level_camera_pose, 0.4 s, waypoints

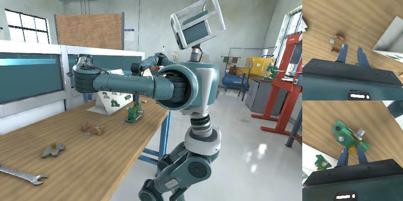R -81 294 879, 0 100 0, 51 0 -86, 27. L -335 260 761, 0 100 -2, 16 1 99, 30. Base. Camera 412, 2 31 95, 100 -6 0
R480573470500600500551500414027 L416565440500600498516501599030 B500500500

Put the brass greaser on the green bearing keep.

R480574470500600500545500411000 L416565440500600498516502599030
